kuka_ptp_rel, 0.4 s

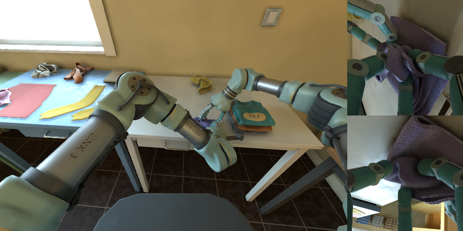R joints 93 33 -103 66 -79 80 6, 609 -159 843, -3 49 -87, -100 6 6, 35, tips 0 -24 147, 22 13 147, -23 13 147. L joints 98 -16 -122 99 62 -96 -160, 534 -171 839, 85 -17 -50, -49 -63 -61, 8, tips 0 13 146, 6 -8 144, -12 -6 146. Torso joints 261. Base. Head 0 41. Camera 111 -2 1304, 75 0 -66, 0 -100 0

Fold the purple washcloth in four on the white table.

R: PTP_REL {A1 2.25, A2 -1.83, A3 -2.70, A4 -0.23, A5 -3.31, A6 0.83, A7 2.90}
R: GRIP(46.4)
R: SET_index({index_x -1.0, index_y -0.3, index_z 0.0})
R: SET_middle({middle_x 4.4, middle_y -0.7, middle_z -0.5})
L: GRIP(0.0)
